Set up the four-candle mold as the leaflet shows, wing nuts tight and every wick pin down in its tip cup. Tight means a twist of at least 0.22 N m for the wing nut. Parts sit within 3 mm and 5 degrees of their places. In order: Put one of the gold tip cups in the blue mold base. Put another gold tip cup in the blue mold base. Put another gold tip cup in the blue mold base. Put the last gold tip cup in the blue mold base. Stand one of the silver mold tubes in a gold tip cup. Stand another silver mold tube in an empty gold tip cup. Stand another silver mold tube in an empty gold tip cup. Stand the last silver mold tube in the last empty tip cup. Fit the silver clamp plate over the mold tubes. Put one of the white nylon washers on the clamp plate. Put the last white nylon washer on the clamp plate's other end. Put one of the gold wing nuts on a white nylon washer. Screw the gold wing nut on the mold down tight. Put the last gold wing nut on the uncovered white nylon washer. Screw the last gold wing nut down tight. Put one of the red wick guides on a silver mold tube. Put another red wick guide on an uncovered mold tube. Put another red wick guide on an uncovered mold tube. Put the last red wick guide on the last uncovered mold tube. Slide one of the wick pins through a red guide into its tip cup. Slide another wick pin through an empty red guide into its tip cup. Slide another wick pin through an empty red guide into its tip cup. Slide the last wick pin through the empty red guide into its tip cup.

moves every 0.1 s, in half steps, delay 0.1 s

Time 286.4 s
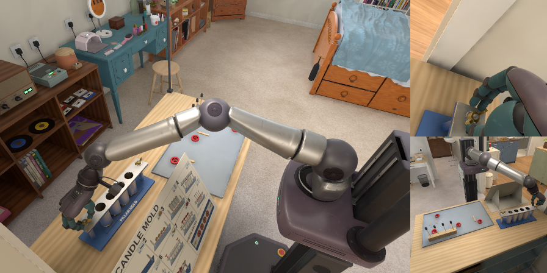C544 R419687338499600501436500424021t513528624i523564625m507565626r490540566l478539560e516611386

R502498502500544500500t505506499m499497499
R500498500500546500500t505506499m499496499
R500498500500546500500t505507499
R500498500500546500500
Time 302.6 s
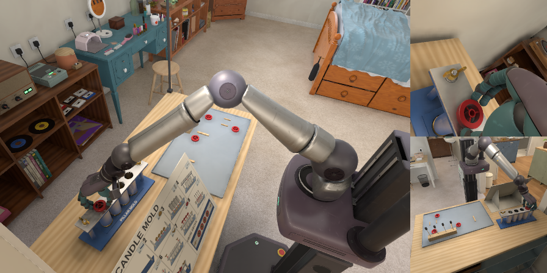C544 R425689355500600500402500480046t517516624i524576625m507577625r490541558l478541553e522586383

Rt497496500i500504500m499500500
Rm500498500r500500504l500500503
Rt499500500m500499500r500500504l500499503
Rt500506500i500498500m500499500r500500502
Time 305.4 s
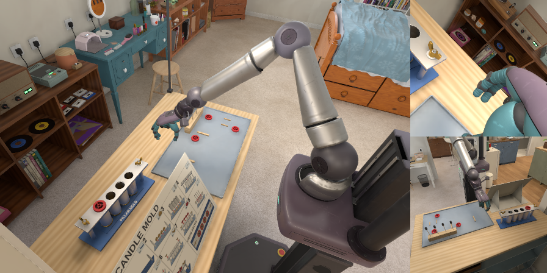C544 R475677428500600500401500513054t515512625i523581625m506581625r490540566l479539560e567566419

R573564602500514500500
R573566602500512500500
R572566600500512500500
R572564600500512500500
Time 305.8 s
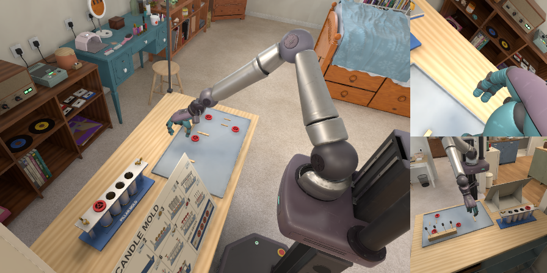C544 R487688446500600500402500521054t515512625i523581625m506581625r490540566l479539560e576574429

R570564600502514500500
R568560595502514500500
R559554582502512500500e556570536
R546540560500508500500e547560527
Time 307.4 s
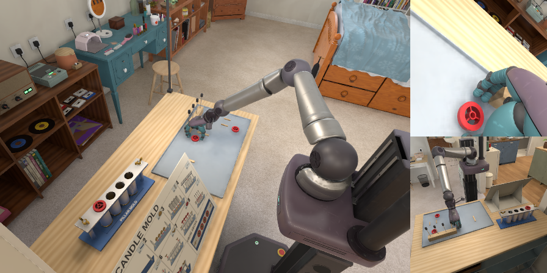C544 R503717471500600500405500531054t515512625i523581625m506581625r490540566l479539560e589603443

hold
hold
hold
Rt500505500i500495500m500495500
hold
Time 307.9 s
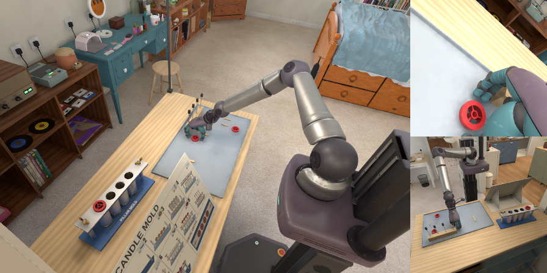C544 R504718471500600500405500531054t515512625i523581625m506581625r490540566l479539560e589604443

Ri500495500m500495500
Rt500504499i500495500m500495500
Rt500505499i500495500m500495500
Ri500495500m500495500
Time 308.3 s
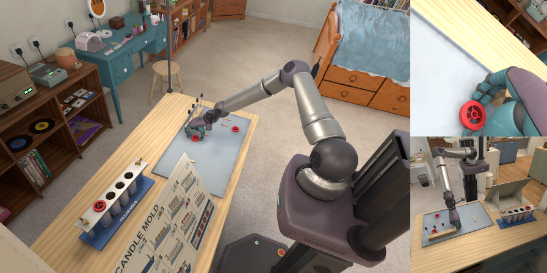C544 R504718471500600500405500531041t515518624i523574625m506574625r490540566l479539560e589604443

Rt500504500i500495500m500495500
Rt500499500i501500500m500499500
Rt501504499i500499499m500499499r500500499
Rt501509498i500497499m500497498r500500497l500500497
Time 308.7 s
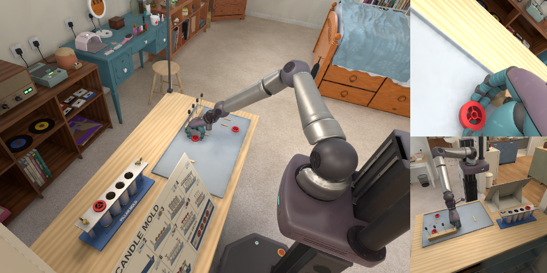C544 R504718471500600500405500531038t515519624i524572626m506571626r490540566l479539560e589604443

R502498498t501509499m500497499
Ri499496499m500496499r500500497l501500497
Rr500500497l501501498
Rt500507499l501501498
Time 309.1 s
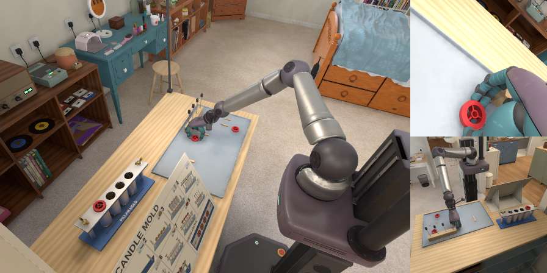C544 R504718471500600500405500531036t515521624i524571625m506571625r490540562l479540556e589604443

Ri500496500r500500497l500500498
Rr500500497l500500498
R499494496
R494474487r500501497l500501498
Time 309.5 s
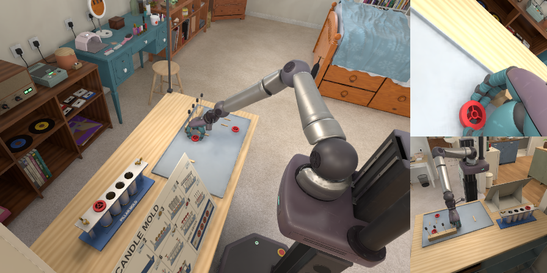C544 R504718471500600500405500531035t515521624i524571625m506571625r490540559l479540554e589604443

R483450472500498500500
R468434448500496500500
R450426425500494500500r499501499l500501499
R439424408500494500500
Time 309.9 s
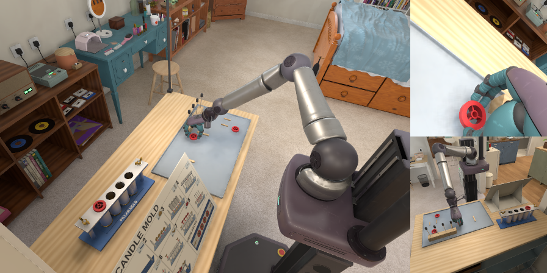C544 R500710466500600500405500530035t515521624i524571625m506571625r490541557l479541552e587597441

R436424403500494500500
R436424401500494500500r500501499l500500499
R436424401500494500500
R436424401500494500500
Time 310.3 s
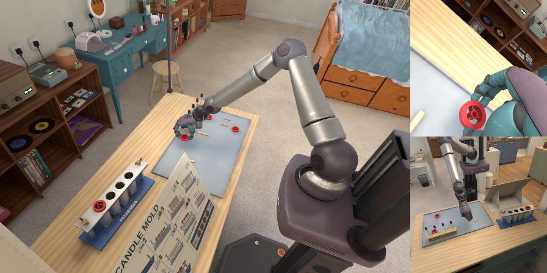C544 R488696449500600500404500526035t515521624i524571625m506571625r490542556l478542551e571578429

R436426401500492500500
R433428399500492500500
R433434395500492500500
R431442394500492500500
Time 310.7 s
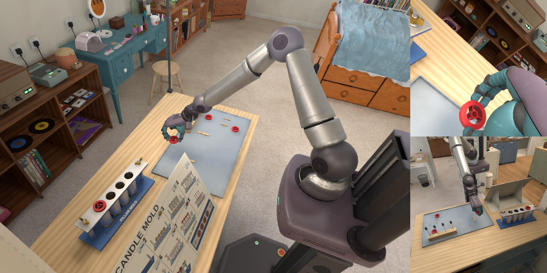C544 R478686434500600500403500523035t515521624i524571625m506571625r490542556l478542551e564569420

R428450392500492500500
R426460388500492500500
R425470386500492500500
R425482386500492500500
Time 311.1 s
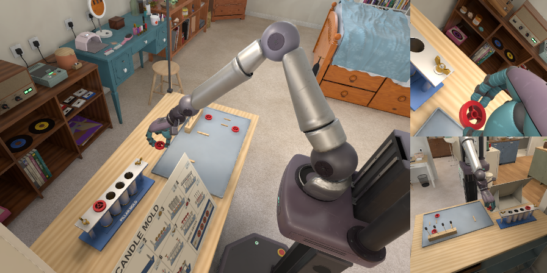C544 R466678416500600500402500518035t515521624i524571625m506571625r490542556l478542551e554562406

R425490386500492500500
R425500384500492500500
R423508385500492500500
R425514384500492500500
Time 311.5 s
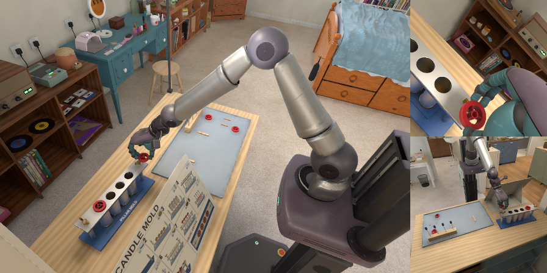C544 R453677397500600500401500514035t515521624i524571625m506571625r490542556l478542551e543561393

R425516386500492502500
R425516386500492502500
R426516390500492502500e444542430
R434516401e452542441
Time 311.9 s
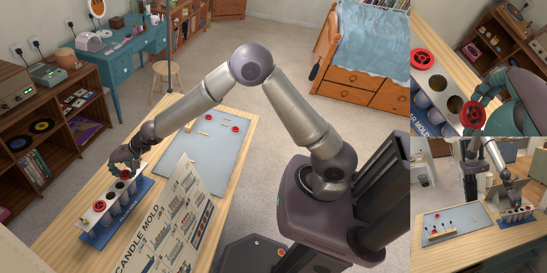C544 R438680376500600500400500509035t515521624i524571625m506571625r490542556l478542551e530568376

R446512417500494500500e462538453
R467506446e475526470
Re487514484
R497500492
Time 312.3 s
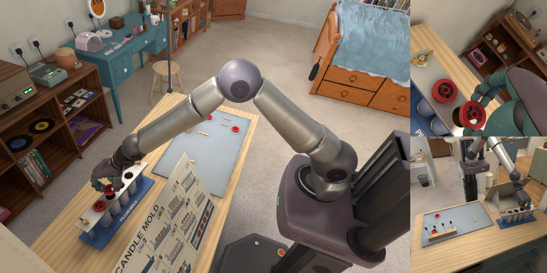C544 R431682365501600500400501506035t515521624i524571625m506571625r490542556l478542551e526572371

R500498500500500502500
R502498500
hold
hold
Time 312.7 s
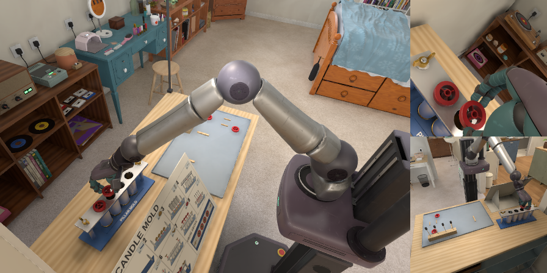C544 R431682365500600500400500506035t515521624i524571625m506571625r490542556l478542551e525572370

R502512502
R504524501
R504530501
R502526502
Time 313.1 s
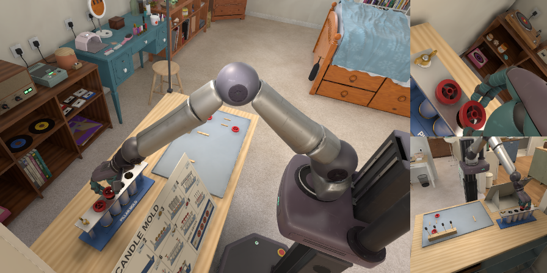C544 R431685365500600500400500506035t515521624i524571625m506571625r490542556l478542551e525573369

R502520502
R502516502
hold
hold
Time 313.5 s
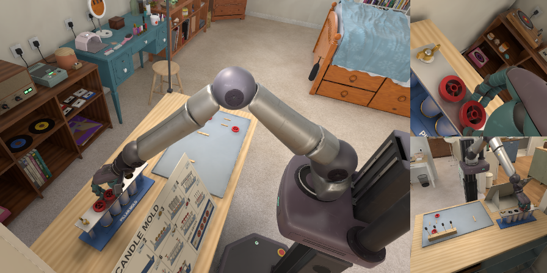C544 R431688365500600500400500506035t515521624i524571625m506571625r490542556l478542551e523576369

hold
R504500501
hold
R504502501
R507502503
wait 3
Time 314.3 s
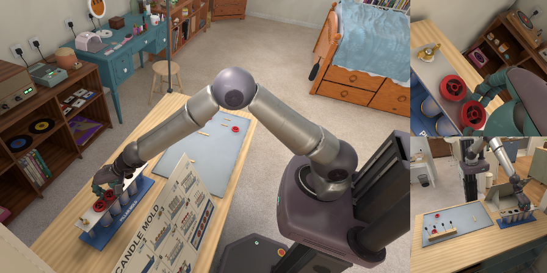C544 R431689365499600500400499506035t515521624i524571625m506571625r490542556l478542551e523576368

Rt499506499i499497499m500498500
Rt500502500i500499500m500499500
Rt500499500i500501500m500501500
Rt500496500i500503500m500503500
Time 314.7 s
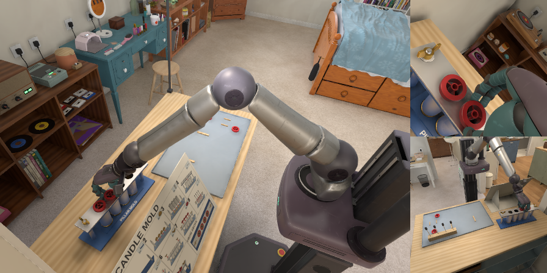C544 R431689365499600500400499506036t515520624i524572625m506572625r490542556l478542551e523576368

Rt500495500i500505500m500505500
hold
R502502502t500498500
Ri500504500m500502500
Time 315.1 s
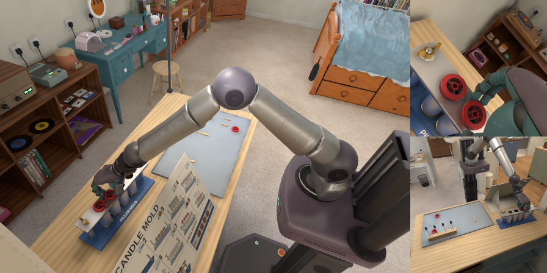C544 R431689365499600500400499506044t515516624i524575625m506576625r490542556l478542551e523576368

Rm500502500
Ri500504501
hold
Ri500504501
hold
Ri501504500m500499500
hold
R505486503t500497500i501510500m500504500r500500503l501498504
R507456505500504498500i500510500r500499504l500499503
R522434523500510500500r500498507l501498506
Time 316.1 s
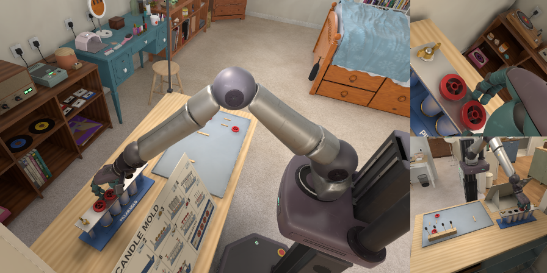C544 R431689365500600500400500506048t515515624i524579625m506577625r490542556l478541551e523576369

R552432550500518500500i499498500r500499504
R581448578500522500500r500500504l500500503
R596462594500526500500i500496500r500500502l500500502
R601470600500526500500i500498500r500500502
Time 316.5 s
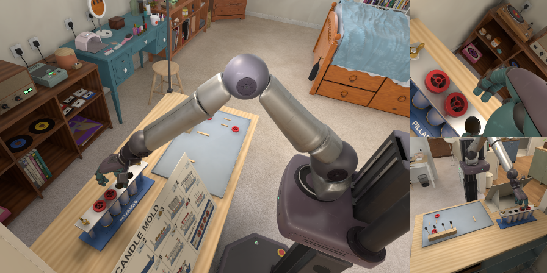C544 R438679371500600500401500514054t515513624i524583625m507581625r490541563l479539557e530566368

R601476602500526498500r500500502
R603478603500526498500r500500502l501500501
R603478603500526498500r500499501
R603478603500526500500
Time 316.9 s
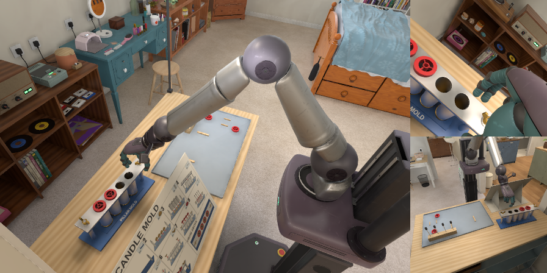C544 R454675388500600500404500529053t515513624i524581625m507581625r490541565l479539559e539557370

R603480601500526500500l500500501
R603480601500526500500
R605482601500526500500
R605486603500526500500
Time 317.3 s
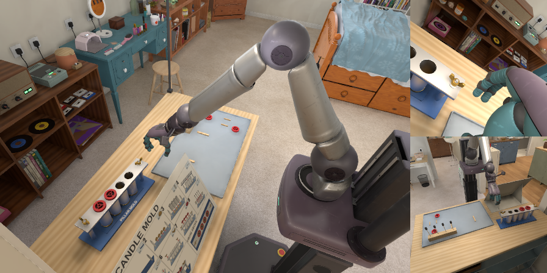C544 R471671405500600500410500543053t515513624i524581625m507581625r490540566l479539560e547550374

R605494603500526498500
R603500603500526498500
R603508601502526500500
R603516601502526500500
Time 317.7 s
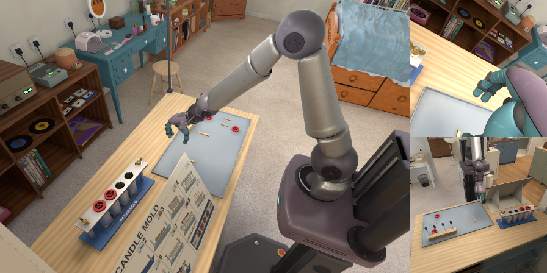C544 R488670422500600500417500556053t515513624i524581625m507581625r490540566l479539560e556547380

R603524599500526500500
R601532600500526500500e512514551
R600538598500526500500
R598544596500526500500
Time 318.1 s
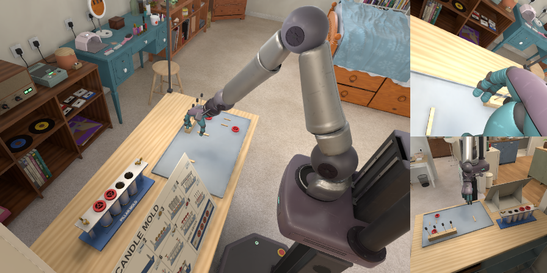C544 R504673439500600500426500568053t515513624i524581625m507581625r490540566l479539560e560548388

R598550594500526500500
R598552594500524500500
R598554594500524500500
R596554594502524500500
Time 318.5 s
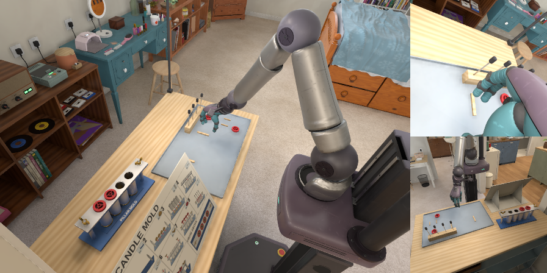C544 R520682455500600500437500578053t515513624i524581625m507581625r490540566l479539560e561553399

R596554594502524500500
R596554592502524500500
R597554592500526500500
R597552592500526500500
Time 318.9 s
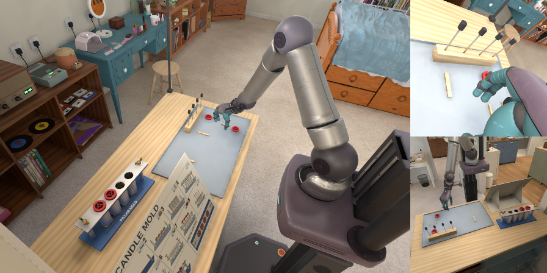C544 R536691471500600500448500586053t515513624i524581625m507581625r490540566l479539560e564560411

R596552592500524500500
R589550587502522500500
R579544577502520500500
R559532555502516500500
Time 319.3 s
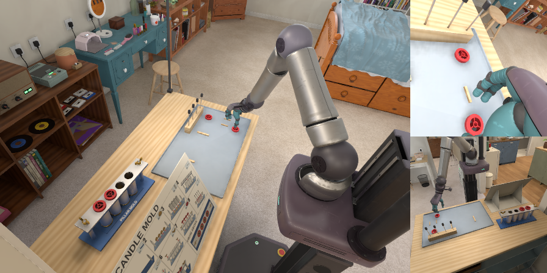C544 R551700486500600500461500592053t515513624i524581625m507581625r490540566l479539560e571569423

R535518531
R516506512
hold
hold
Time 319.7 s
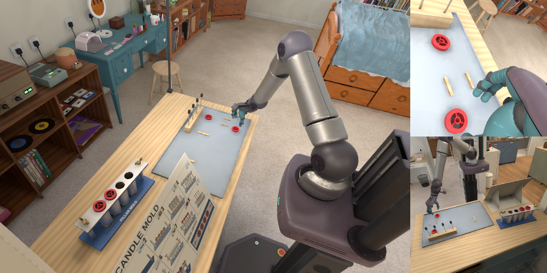C544 R559704494500600500467500594053t515513624i524581625m507581625r490540566l479539560e574574428

hold
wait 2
R499496496
R499496494
R499496494
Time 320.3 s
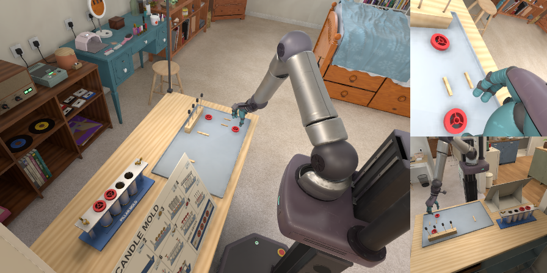C544 R559704494500600500467500594053t515513624i524581625m507581625r490540566l479539560e574574428

hold
hold
R502500498
R500516498
R500534498
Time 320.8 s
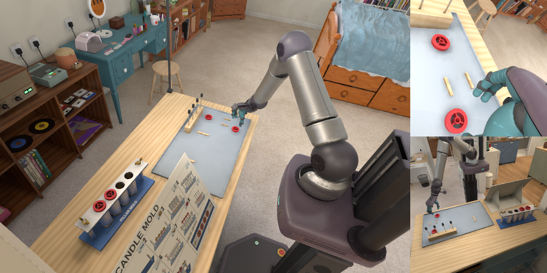C544 R559704494500600500467500595053t515513624i524581625m507581625r490540566l479539560e574574428

R499552496
R500558498
R502556498
R502546498
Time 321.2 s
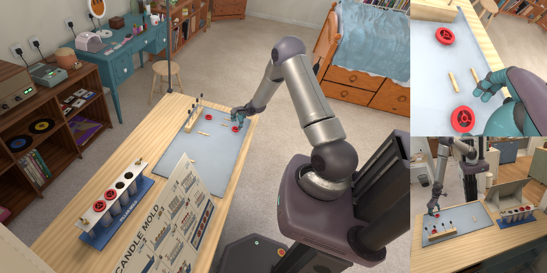C544 R558711493500600500467500594053t515513624i524581625m507581625r490540566l479539560e571580430

R502530498
hold
hold
hold
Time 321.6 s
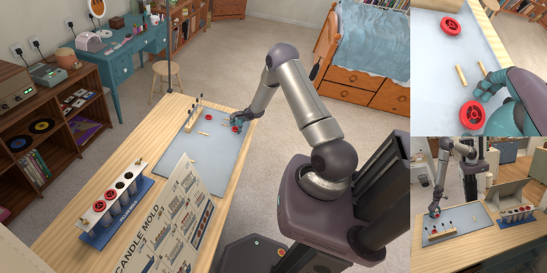C544 R558718493500600500467500595053t515513624i524581625m507581625r490540566l479539560e569586432

hold
Rt500505500i500495500m500495500
hold
Rt500505500i500495500
Rt500504500i500495500m500496500
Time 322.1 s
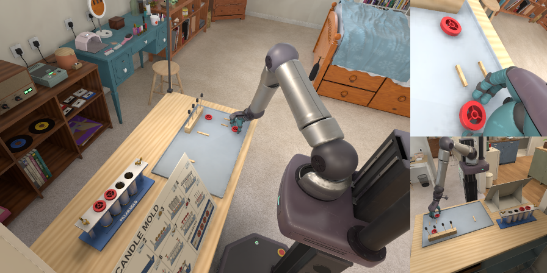C544 R558718494500600500467500595045t515517624i524577625m506577625r490540566l479539560e568586432

Rt500504500i500495500m500496500
Ri500495500m500496500
Rt500504500i500495500m500496500
Rt500499500i499500500m500496500
